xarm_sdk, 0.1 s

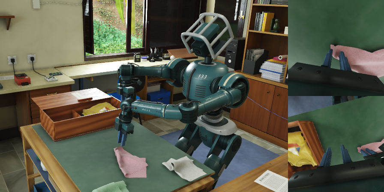R 436 -212 184, 1 0 -100, -3 100 0, 30. L 550 -56 58, 11 -9 -99, -2 100 -10, 23. Base. Camera 1230 1089 764, -55 -77 -32, -82 57 3
right.set_servo_cartesian([435.7, -211.5, 183.7, 179.9, 0.8, -178.4])
right.set_gripper_position(230)
left.set_servo_cartesian([549.9, -56.1, 58.0, -174.5, 6.3, -178.1])
left.set_gripper_position(177)
base.move(0.0, 0.0, 0.0)

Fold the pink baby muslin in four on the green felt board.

right.set_servo_cartesian([444.2, -209.5, 182.2, 179.9, 0.9, -170.7])
left.set_servo_cartesian([547.8, -44.3, 76.0, -176.4, 5.0, -182.1])
base.move(0.0, -0.2, 0.0)
